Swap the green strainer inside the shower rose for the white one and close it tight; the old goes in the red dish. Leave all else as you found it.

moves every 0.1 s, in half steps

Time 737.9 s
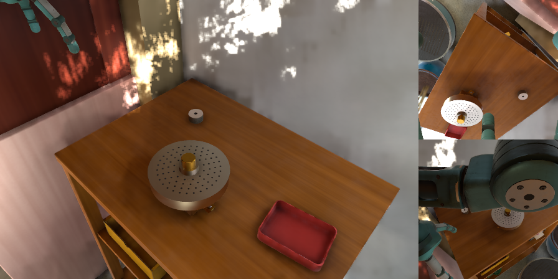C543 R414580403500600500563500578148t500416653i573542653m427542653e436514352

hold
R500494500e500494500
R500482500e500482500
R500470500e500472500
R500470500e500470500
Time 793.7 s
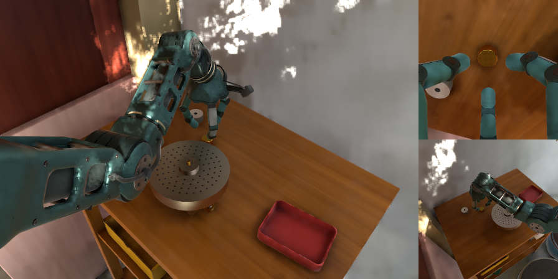C543 R501632404500600501429501430049t500467652i528516653m472516653e469591330

R495412476498500501500
R491424454
R488444434
R482470416
R481488404
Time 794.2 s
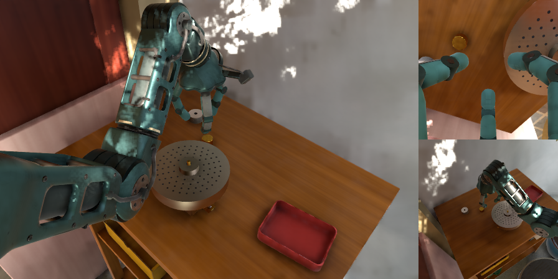C543 R497617387500600501429501430052t500466652i529517653m471517653e468595325

R480498400
R481504404
R482516413497498500500
R487528430
R492536456
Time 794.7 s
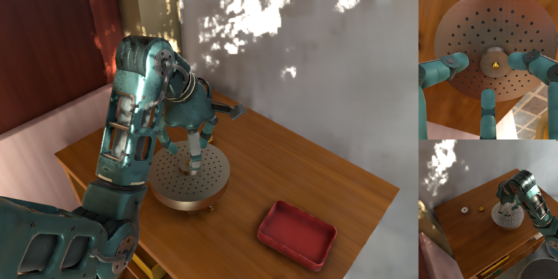C543 R493620365500600501430501429052t500466652i529517653m471517653e464607308

R497534480
R500520493
R499508498
hold
R500500500
hold
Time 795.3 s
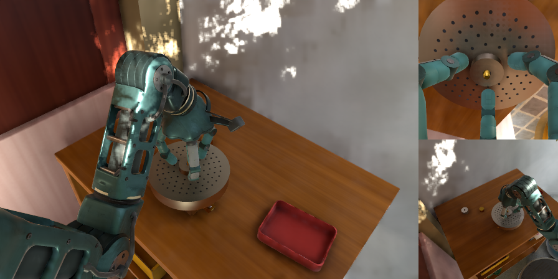C543 R492624363500600500429500429052t500466652i529517653m471517653e463609304

hold
R501500502
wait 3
R500502500
R500506500
R500510500
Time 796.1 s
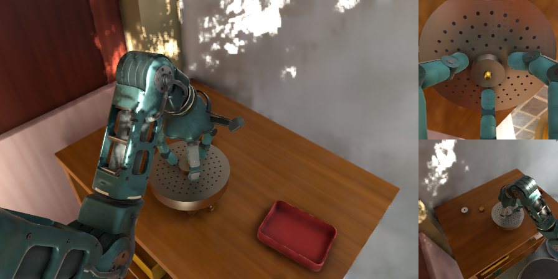C543 R493625363500600500429500429052t500466652i529517653m471517653e463610303

R500510500
R500510500
R500510500
R500500500
hold
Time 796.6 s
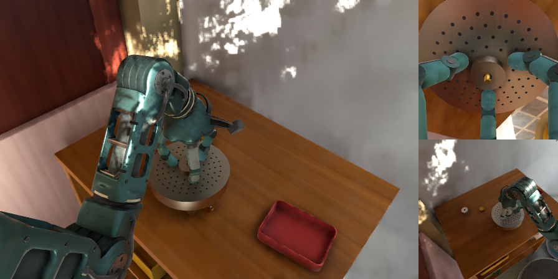C543 R493626363500600500430500429052t500466652i530517652m471517652e463610303

hold
hold
hold
hold
Rt500503500i497498500m503498500
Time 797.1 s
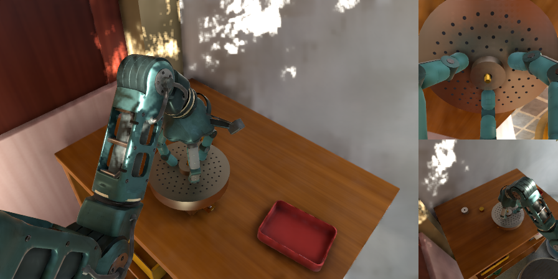C543 R493626363500600500429500429052t500466652i530517652m471517652e463610303

Rt500508500i492495500m508495500
Rt500501500i498499499m502499499
Rt500507498i490494496m510494496
Rt500515495i481489491m519489491
Rt500522491i474485486m527484486
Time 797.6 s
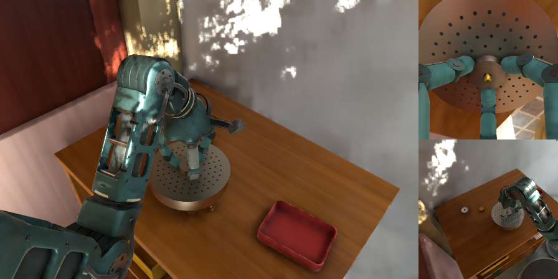C543 R493626363500600500429500429035t500474651i522513651m477513651e463610303

hold
hold
R500494500
R500480500
R501468502
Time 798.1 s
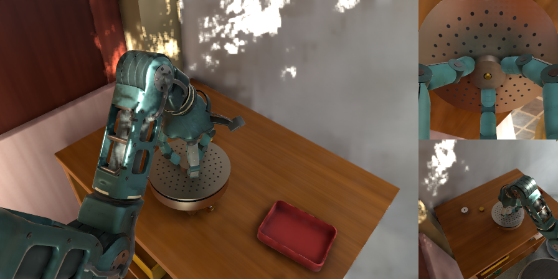C543 R493623363500600500429500429034t500474651i521512650m478513651e463609304

R503462500
R511464504500502500500
R532470513500506500500
R555478523500508500500
R577486532500512500500
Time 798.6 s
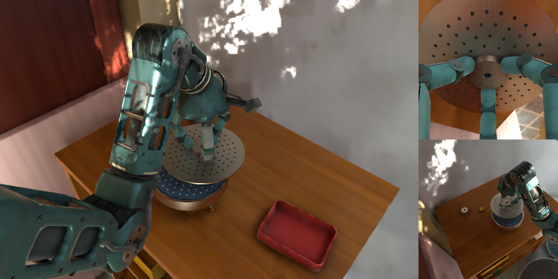C543 R501615367500600500426500432034t500474651i521512650m478513651e468605311

R592494539500516500500
R598498541500518500500
R598502541502518499500
R594514539502520499500
R584534535502518499500
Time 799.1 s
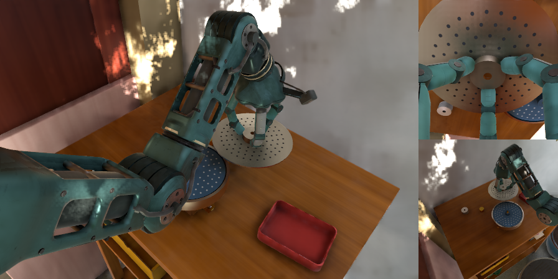C543 R528618378499600499416499446034t500474651i521512650m478513651e482594320

R566560528502510499500
R542580519502504499500
R520590510
R505590504
R499572498
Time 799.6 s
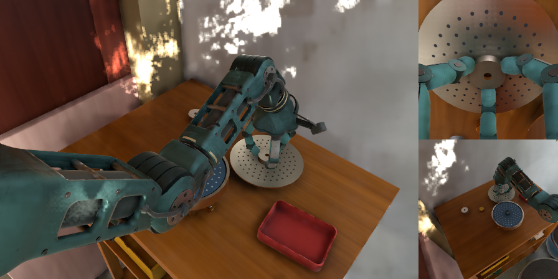C543 R536639382499600499414499449034t500474651i521512650m478513651e485593320

R497552500
R497536500
R497522500
R500510500
hold
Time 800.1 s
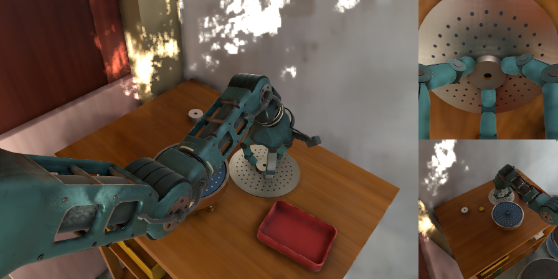C543 R536646382500600500414500449034t500474651i521512650m478513651e484594318

hold
R500502500500502500500t500512495i484491493m517491492
R500500500500506500500t500503499i496498499m504498499
R500498500500508500500t500499500i501500500m499500500
R500494500500506500500t500499500i501501500m499501500
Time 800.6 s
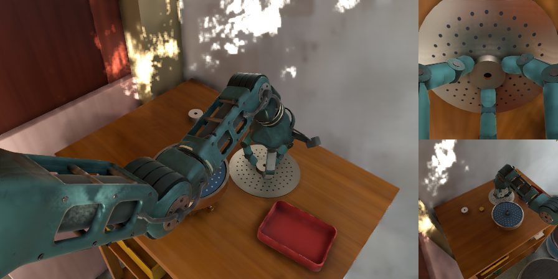C543 R536646382500600500412500453038t500472651i523513651m476514652e484594318

R500480500t500498500i501501500m499501500
R500464500t500498500i501501500m499501500
R500442500i501501500
R497428500t500498500i503502500m497502500
R489416496t500498501i503502501
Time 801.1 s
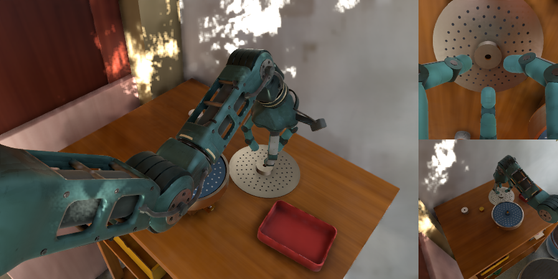C543 R535632381500600501412500453043t500470651i525515651m474515652e484593320

R476412491t500498501i503502501m497502501
R454424482498494501500t500498501
R434446472498486501500
R418470464498480501500
R407488460498478501500
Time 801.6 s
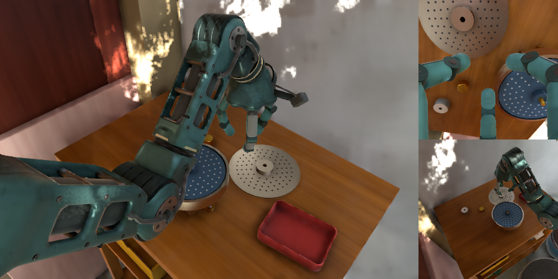C543 R519616374500600501417501444048t500468652i528516652m472516653e479596319

R404500459498480501500
R406504461498480501500
R415504464498480501500
R426508468498480501500
R444516475498488501500
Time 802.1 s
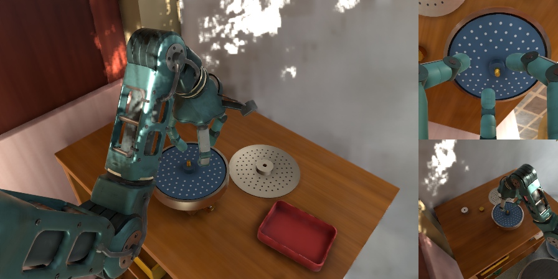C543 R498617365500600501428501431048t500468652i528516652m472516653e467606310

R462518483
R482512493
hold
hold
hold
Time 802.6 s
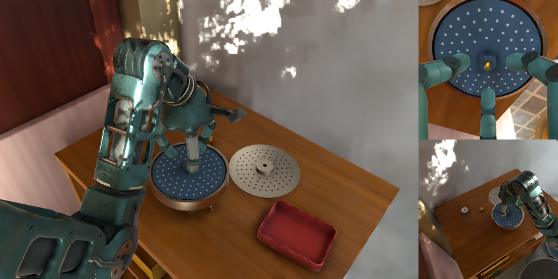C543 R493619363500600500429500429048t500468652i528516652m472516653e464608307

R500514500t500503500i498499500m503498500
R500526500t500505500i496498500m505497500
R500528500t500505500
R500522500t500504500i496498500m504498500
R500518500t500505498i494497498m507496497
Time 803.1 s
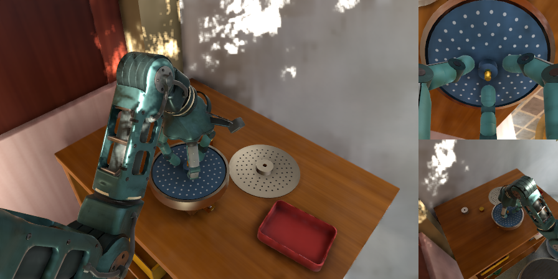C543 R493625363500600500429500429038t500473652i524514652m476514653e463610303

R500516500t500501500i499499500m501499500
R500510500
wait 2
Rt500502500i499499500m502499500
Rt500508500i494496500m507496500
Rt500506500i495497500m504498500
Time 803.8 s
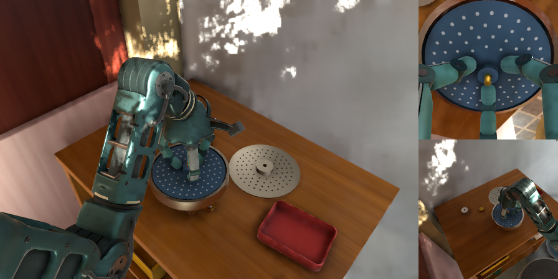C543 R493627363500600500429500429031t500477652i521512652m480512652e462610302

Rt500507498i492495497m509495497
Rt500513494i484491492m517490491
Rt500514493i483490490m519489489
R500498500i485491492m517490491
R500486500t500510496i488493494m513492493
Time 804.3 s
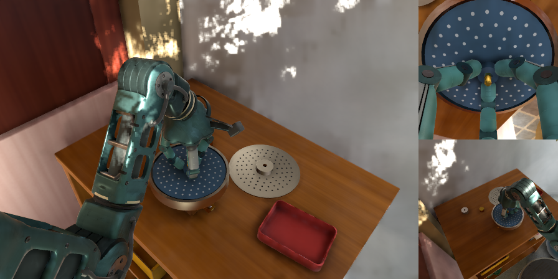C543 R492627363500600500429500429019t500482651i515509650m485509651e462610302

R500472500
R500466500
R498466501
R492466506t500511495i487492493m514492492
R482468513t500512494i485491492m516490491
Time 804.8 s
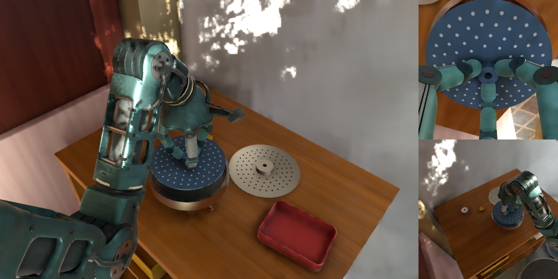C543 R492619364500600500429500429019t500482652i515509651m485509651e464608307

R463474530t500514493i483490491m518489489
R445484544t500515492i482490490m519489488
R431492555
R426498561500502500500
R423502563
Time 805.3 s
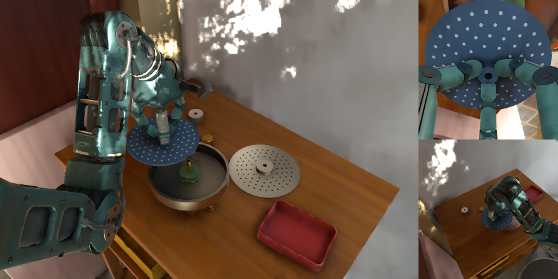C543 R477615376500600500429500430018t500483651i515509651m485509651e457603317

R423506561
R429520556
R439540549
R456564535
R471580522
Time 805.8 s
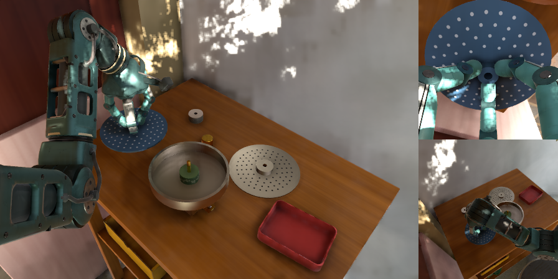C543 R460622390500600499429500430018t500483651i515509651m485509651e449600322

R487586510
R498580501
R502564499
R502546499
R502532499
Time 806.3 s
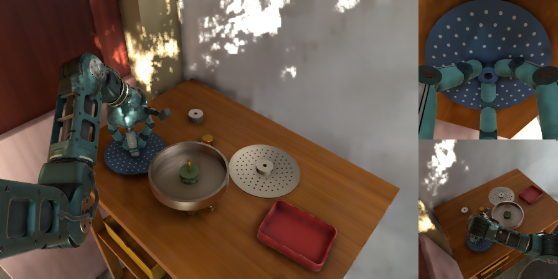C543 R457643392500600500429500430018t500483651i515509651m485509651e448604316

R502522499
R500510500
hold
hold
hold
R500500500500504500500t500507497i491494495m510494495
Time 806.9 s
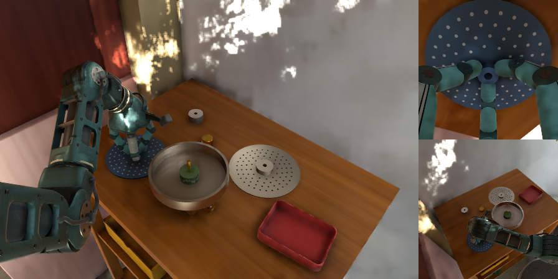C543 R457646392500600500429500430018t500483651i515509651m485509651e448604315

R500500500500508500500t500499500i499500500m501500500
R500498500500508500500i501500500m499500500
R500494500500506500500t500499500i501501500m499501500
R500482500t500499500i502501500m499501500
R500464500t500498500i502501500m498501500
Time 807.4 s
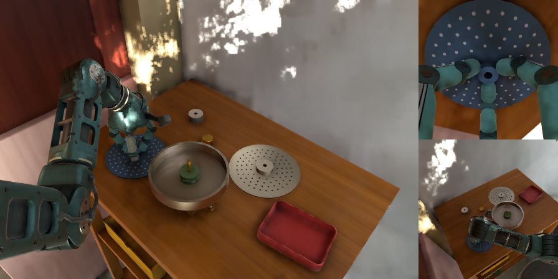C543 R457644392500600500425500434023t500480652i517510651m483510652e448604316

R500446500t500491500i508505500m492505500
R502432499t500486501i512507501m488507501
R508418494
R519412486
R537426472
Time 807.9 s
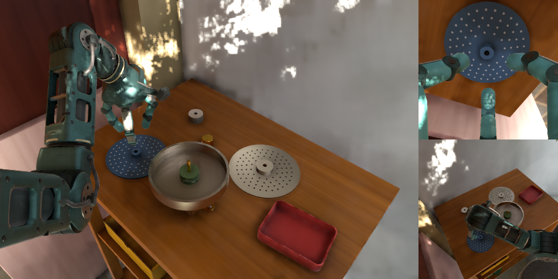C543 R458627391500600501425500434048t500467652i528516652m472516653e449600321

R553444457498498501500t500499500
R566468445498496501500
R575486441499494498500
R577496439499494498500
R576502438
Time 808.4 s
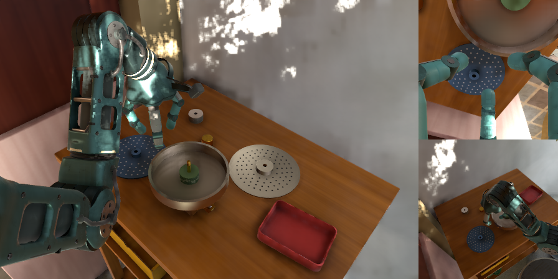C543 R477616376500600500427500431051t500466653i529517652m471517653e457604316

R573508440500496500500
R566518448500494500500
R547534462
R529548478
R511550492
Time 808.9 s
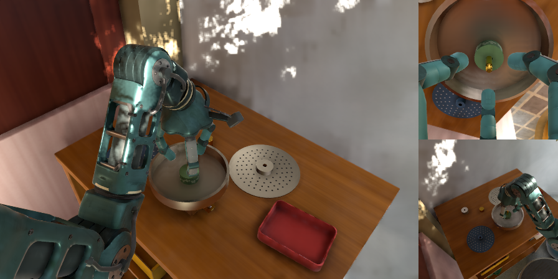C543 R492623364500600500429500429052t500466653i529517652m471517653e463609304

R502544499
R500534500
R500526500
R500514500
R500504500
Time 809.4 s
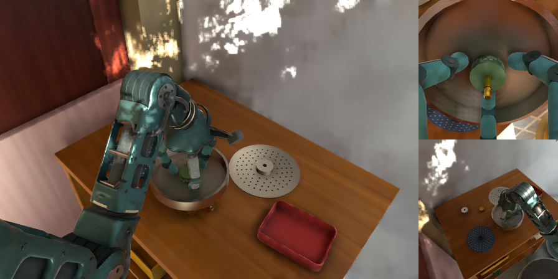C543 R493632363500600500429500429052t500466653i529517652m471517653e461611299

hold
hold
Rt500506500i496497500m505497500
Rt500511500i491495500
Rt500505500m505497500
Rt500505500i496498500m505497500
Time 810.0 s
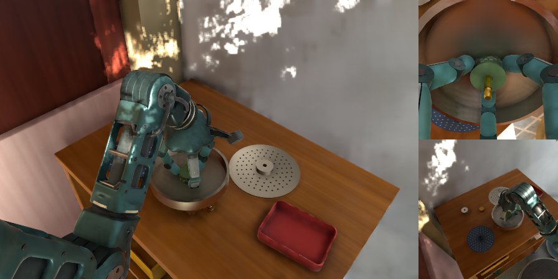C543 R493632363500600500429500429039t500473653i524514653m475515653e461611299

Rt500503499i498499499m504498499
Rt500508497i493496496m509495496
Rt500510496i489494495m511493495
hold
R500492500
R500476500
R500464500m511493495
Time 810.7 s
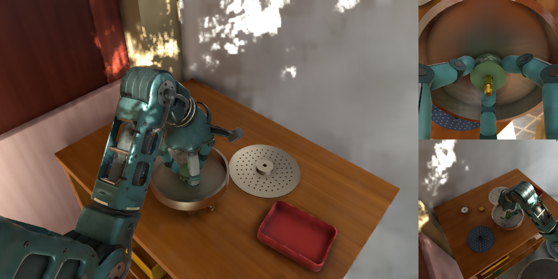C543 R493630364500600500429500429036t500474652i523513652m476514653e462611300

R500456500t500510496i488493495m513492494
R499456498t500511496i486492494m514492494
R499450498t500512495m515491493
R503450498
R509454496
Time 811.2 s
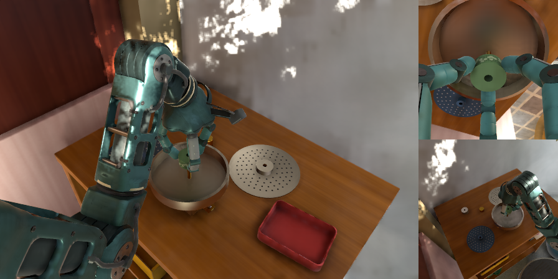C543 R493620363500600500429500429036t500475652i522513652m477514653e464608306

R522464489500506500500
R534480482498516501500
R548496477498524501500t500510497i488493495m512493495
R561502471497532500500t500508497i491494496m510494496
R572502466499536498500i491494496
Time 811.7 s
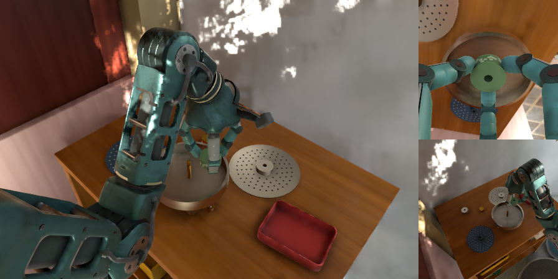C543 R506615357500600500416500445036t500474652i523513652m477514652e470606308

R578500464500536500500i491494496
R580500463500536500500i491494496
R580500463499536498500
R578500464499536498500
R576500465499536498500i491494496
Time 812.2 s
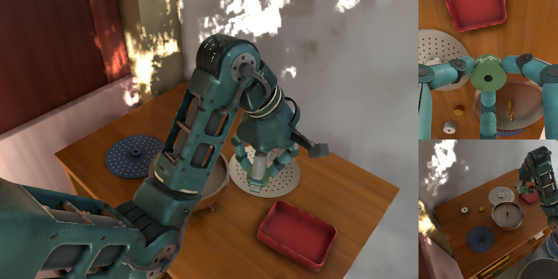C543 R528615347500600500403500477036t500474652i523513652m477514652e480603307

R567504469499536498500i491494496
R555508473500536500500i491494496
R548520477502530499500i491494496
R546536478500522497500
R541556482499514498500
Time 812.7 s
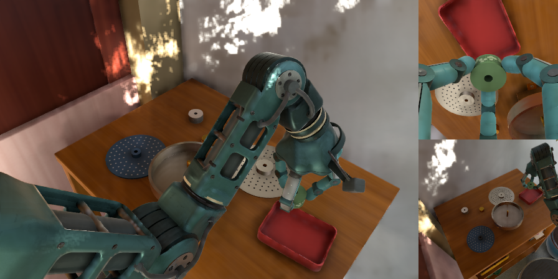C543 R542621340500600500400500505036t500474652i523513652m477514652e486602305

R529574486i490493495m511493495
R516576491t500510496i488492494m512493494
R505562496t500511496i487491494m514492494
R500538500t500512495i487491493m514491493
R498516501t500510496i489492495m512493495
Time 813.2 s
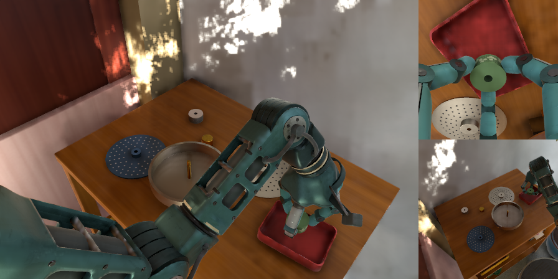C543 R546637339500600500400500506036t500475652i522513652m477513652e483605299

Rt500508497i491494496m510494496
Ri491494496
Ri491493496
R498502501i491493496m510494496
R500506503i491493496
R501508504i491493496
R501510504i491493496
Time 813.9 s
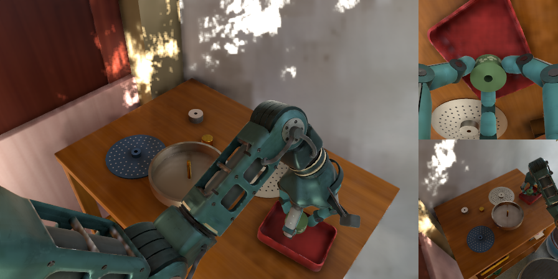C543 R545638339500600500400500506036t500474652i523513652m477514652e483606299

R500510503i491493496
R498512501i491493496
R500512500i491493496
R500510500i491493496
R500510500i491493496
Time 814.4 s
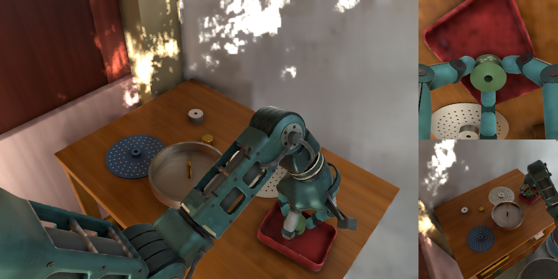C543 R545641340500600500400500506036t500474652i523513652m477514652e482606299

R500512500i491493496
R500512500i491493496
R499510498i491493496
R499510498i491493496
R500510500i491493496
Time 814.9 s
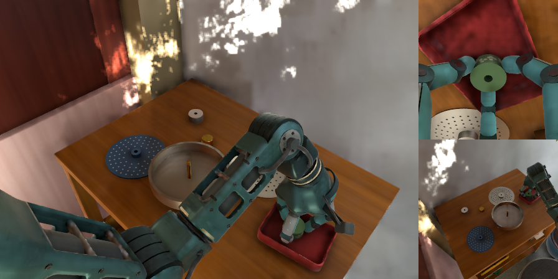C543 R545644340500600500400500506036t500474652i523513652m477514652e481607298

Ri491493496
R500502500i491493496
Rt500509496i490492495m511493495
Rt500509497i491492496m511493496
Rt500507498i493494497m508495497
R500500500500502500500t500502499i498498499m502499499
R500500500500506500500t500499500i501500500m499500500
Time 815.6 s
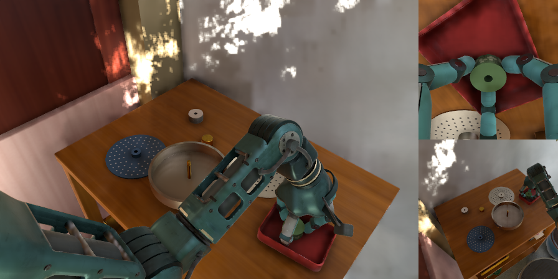C543 R545645340500600500400500507037t500474652i523513652m476514652e481607298

R501498502500508500500t500499500i501501500m499501500
R500492500500506500500t500498500i502501500m499501500
R500478500t500498500i502501500m498501500
R500460500t500496500i503502500m497502500
R500438500t500496500m498501500
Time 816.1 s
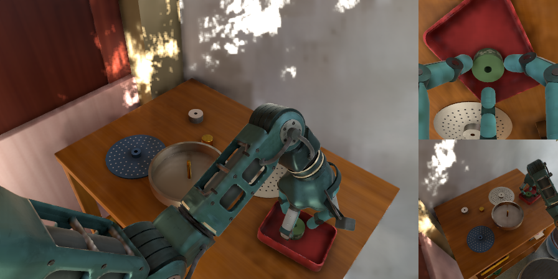C543 R545638340500600500401500511045t500470652i526515652m473516652e482606299

R498420504
R490408517m499500500
R483406530498498501500i501501500
R476424541498490501500
R470444550500480500500
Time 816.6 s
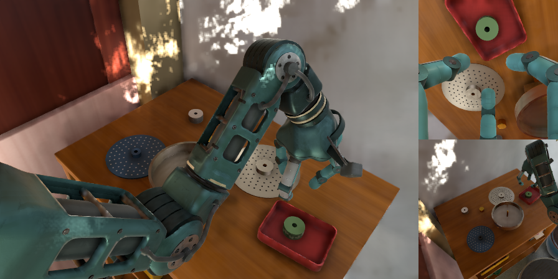C543 R541616347501600500400501505048t500468652i528516652m472516652e487599309

R463458563500470500500
R458464574501466502500
R453468583500466503500
R449470589500468500500
R449470589500468500500
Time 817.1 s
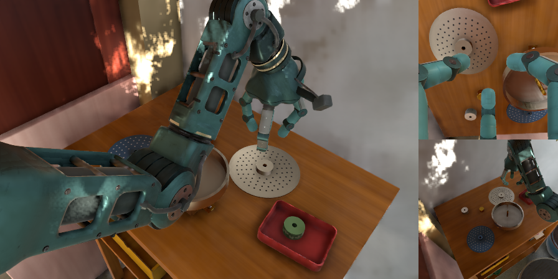C543 R528606369500600499403500474048t500468652i528516652m472516652e485592321

R448468587501468502500
R448468587503468500500
R449468589502468499500
R449468589500468500500
R449468589501468502500
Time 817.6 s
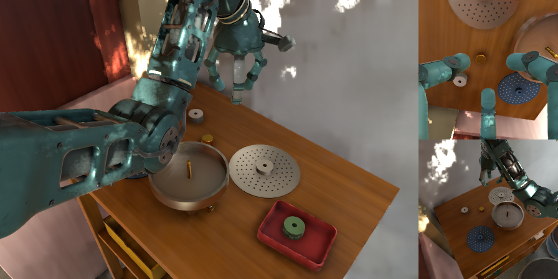C543 R514597393500600499416500446048t500468652i528516652m472516652e479581334

R449468589503468500500
R447468590502466499500
R448468587500466500500
R449468586501468502500
R453470583503470500500
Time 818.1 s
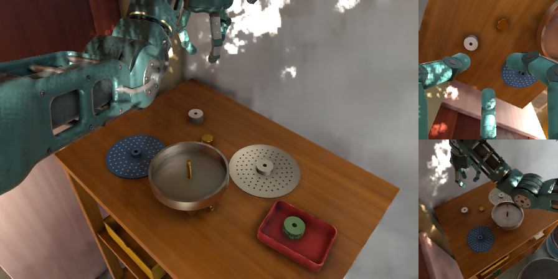C543 R500589417500600499437499422048t500468652i528516652m472516652e473563347

R457474575503474500500
R466478558503478500500
R478484541503486500500
R490492520503494500500
R499498506502498499500
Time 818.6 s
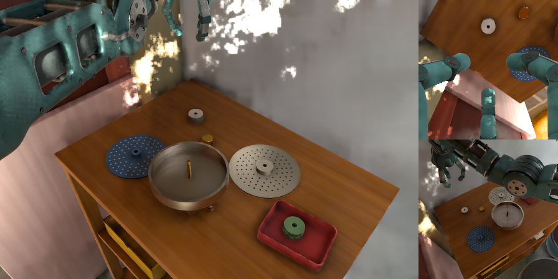C543 R493584429500600500449500414048t500468652i528516652m472516652e470546353

hold
hold
hold
R500506500e500506500
R500516500e500516500
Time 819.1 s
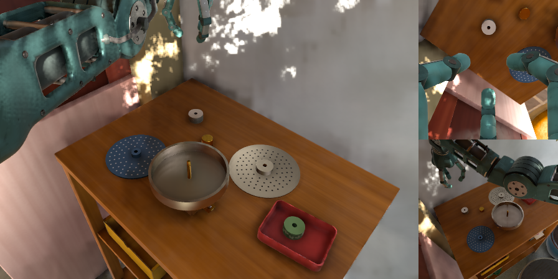C543 R493586429500600500449500414048t500468652i528516652m472516652e470547353

R502528499e500528500
R502538499e502536499
R500542500e502538499
R500540500e503538500
R500538500e500538500
